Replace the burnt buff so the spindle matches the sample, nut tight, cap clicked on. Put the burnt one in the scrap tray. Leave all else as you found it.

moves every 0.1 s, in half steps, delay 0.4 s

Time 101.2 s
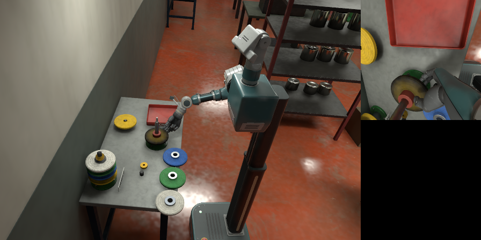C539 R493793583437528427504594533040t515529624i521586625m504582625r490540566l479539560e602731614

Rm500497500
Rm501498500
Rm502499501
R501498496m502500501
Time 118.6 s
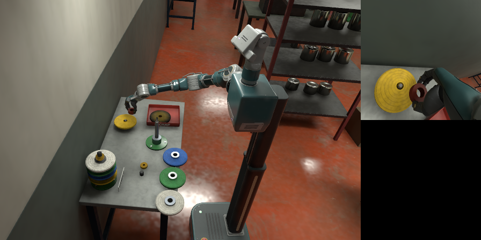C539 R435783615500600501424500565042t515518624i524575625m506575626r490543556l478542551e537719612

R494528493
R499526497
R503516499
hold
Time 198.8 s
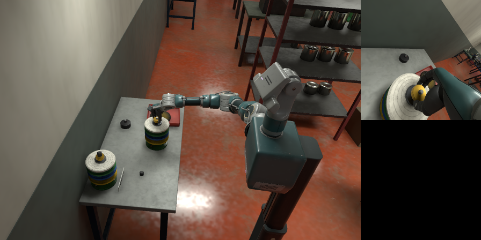C539 R481765572500600501449499586033t513521624i524569625m506569625r490543556l478542551e578708549

R500498506t501500500i500504500m500504500
R499500508t503496500i500509500m500509500r500498503l500500502
R497500507t504492500i500514500m500514500r500498506l501498505
R497500507t505487499i500517500m500517500r500498506l500499503
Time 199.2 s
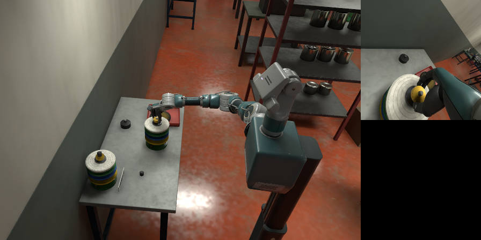C539 R480765573500600501449499586039t512516624i524570625m506570625r490543556l478542551e577708549

R498500506t505486499i500515500m500515500r500500503l501498505
R498498506t503489499r500500502l500499504
R499498504t500498500r500500502
R492498503t498503501r500499503
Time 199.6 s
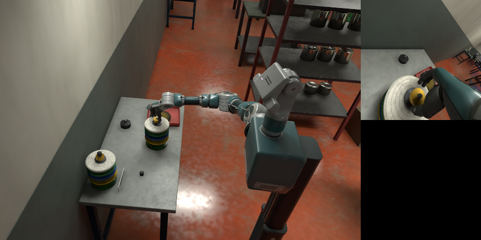C539 R479764575500600501449499586056t513508624i524579625m506579626r490541559l478541553e576708548

R480498501t498505501r500500502l501500501
R472498506500498500500r500500502
R468498515500496500500t501507501
R474498526502494501500t501509501
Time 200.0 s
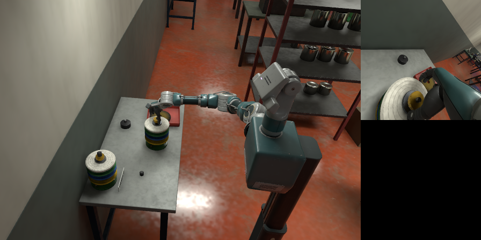C539 R478765577500600500449500586084t517495624i524594625m506594626r490540563l478539558e575709548

R487498533502492501500t498511502
R503498536502492501500t495512501
R518498531502492501500t492510501
R528498522500490500500t489506500
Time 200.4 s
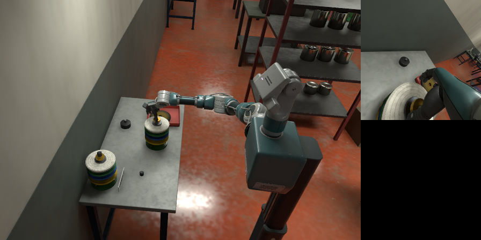C539 R472765578500600500447500585087t517492623i524594625m506594626r490540565l479539559e569710546

R535500510500490500500t487499500
R535500493501490498500t489493499
R530500480501490498500t493490499
R517500468500490500500t498488499
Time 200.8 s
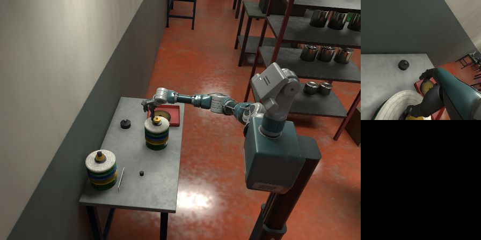C539 R470765584500600500443499582073t523506625i524594625m506594626r490540566l479539559e567709545

R508498464500490500500t501490499
R497500464500490500500t505491499
R486500466500492500500t508493499
R474500472500492500500t510496500
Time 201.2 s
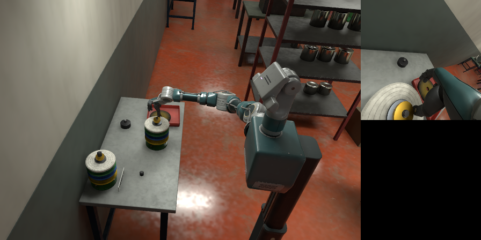C539 R477765585500600500438500578072t509507625i524594625m506594626r490540566l479539559e574707549

R468498483499492502500t512500501
R465496497499494502500t513504502
R467498513500494500500t511509502
R476500523500492500500t504511502
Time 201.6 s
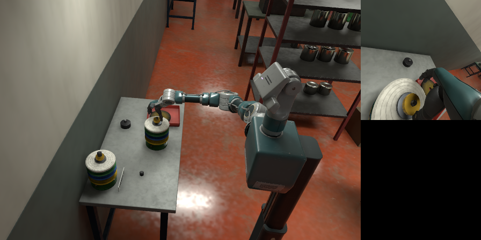C539 R477765579500600501432500574084t505495623i524594625m506594626r490540566l479539559e576708549

R491498529500492500500t499510501
R506496528502492501500t496509501
R517496526502492501500t494507501
R529498520502492501500
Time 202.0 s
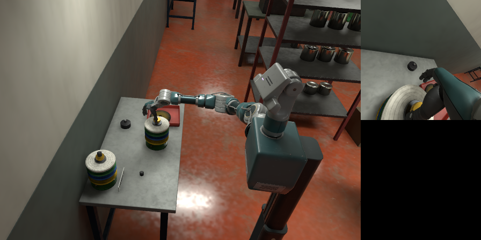C539 R469765576500600500428500569087t521492623i524594625m506594626r490540566l479539559e570710546

R535500510501490498500t490497500
R536502495501490498500t488491499
R534502479501490498500t486485499
R525504465500490500500t491480498
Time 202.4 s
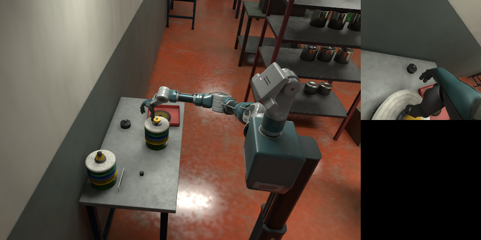C539 R468765582500600500424500565073t527506625i524594625m506594626r490540566l479539559e569709546

R510502459500490500500t498481498
R496500462500492500500t502486498
R484500465500492500500t506492499
R476500475500492500500t508497500
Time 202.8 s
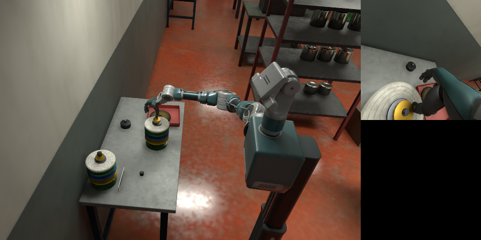C539 R474765584500600501420500561067t511512625i524594625m506594626r490540566l479539559e576706549

R471500486500492500500t508502501
R468498498499492502500t508506502
R470498510499494502500t506510502
R480498522500494500500t500512502
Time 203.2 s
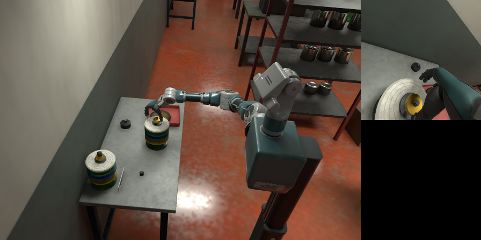C539 R474765576500600501416500555088t507491622i524594625m506594626r490540566l479539559e577707549

R492498529502492501500t495511501
R507498531502490501500t493509501
R521498528503490499500t491506501
R530498521501490498500t489501500
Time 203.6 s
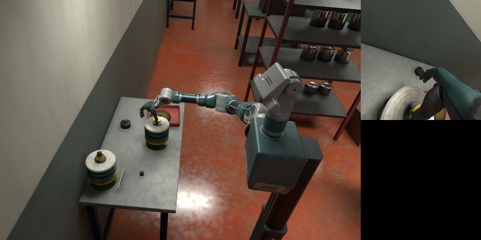C539 R468765574500600500413500550089t521490623i524594625m506594626r490540566l479539559e571709547

R537502509501490498500t487494500
R539502494500490500500t486488499
R535502477500490500500t491483499
R522502466500490500500t498483498
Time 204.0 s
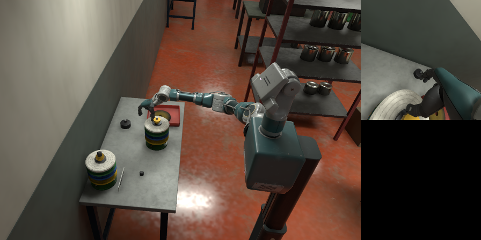C539 R466765579500600500411500545071t525508625i524594625m506594626r490540566l479539559e569708547

R509500463500492500500t503486498
R495500464500492500500t506492499
R484500470500492500500t507497500
R484498476500494500500t509501501
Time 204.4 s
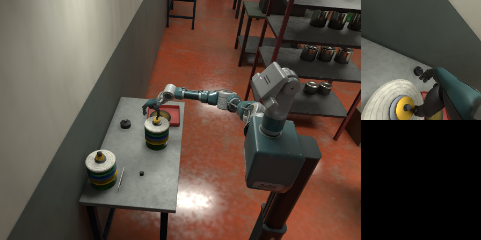C539 R473765580500600500408500539072t507506624i524594625m506594626r490540566l479539559e576706549

R490498487t510505502
Rt508508502
Rt505510502
Rt502511501
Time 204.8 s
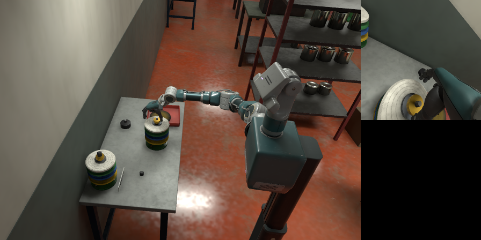C539 R473766574500600500406500533089t507490622i524594625m506594626r490540566l479539559e577707549

Rt499510501
R494498500502498501500t497510501
R481498499502494501500t495509501
R472498506500492500500t494509501
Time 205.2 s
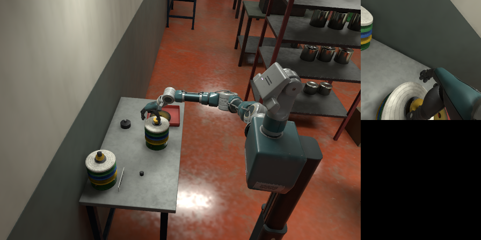C539 R472766571500600500405500531086t519493623i524594625m506594626r490540566l479539559e576707549

R472498515500492500500t493510501
R484496524502492501500t491509501
R499496530502492501500t489505500
R512498529502492501500t489500499
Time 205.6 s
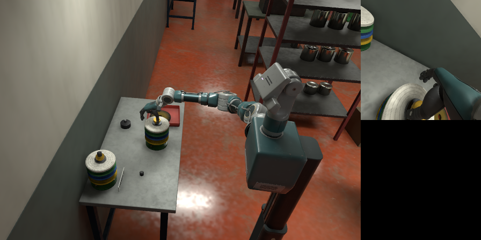C539 R470766571500600500405500530083t521496624i524594625m506594626r490540566l479539559e574708548

R522498526502490501500t490496499
R532500517500490500500t492492499
R535500503500492500500t496488499
R534500490501492498500t500486499
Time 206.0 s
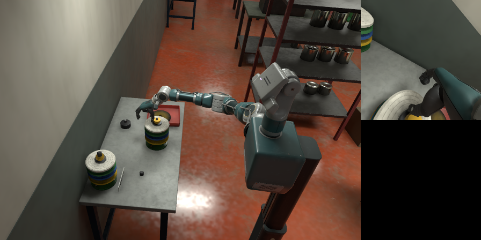C539 R464766574500600500403500524070t519509625i524594625m506594626r490540566l479539559e568709546

R530500480500492500500t504487499
R521498470500492500500t506489499e522492509
R509498463500492500500t509492500e511494504
R495498464500492500500t511496501
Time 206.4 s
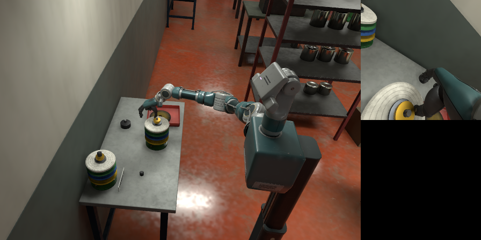C539 R469766579500600500402500518069t507509624i524594625m506594626r490540566l479539559e571708548

R484500465500492500500t511500501
R474500474500492500500t510504501
R469498485500492500500t507508502
R468498500499492502500t502510501
